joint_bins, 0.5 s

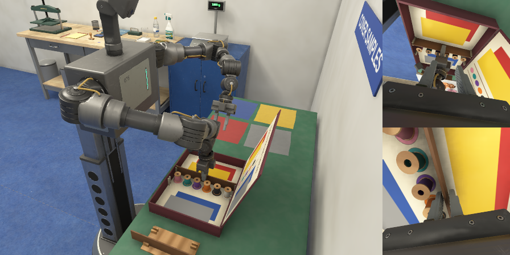R joints 78 -13 -119 80 -62 -7 6, 417 56 840, 0 0 -100, 3 100 0, 14. L joints 80 57 -87 122 -60 8 64, 431 213 1034, -2 -53 -85, 100 -3 0, 40. Torso joints 840. Base. Camera 699 -841 1752, -30 77 -56, 93 37 0

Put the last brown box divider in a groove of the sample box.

134 130 133 136 123 130 133 38 128 128 128 128 128 128 128 92 128 128 128 128
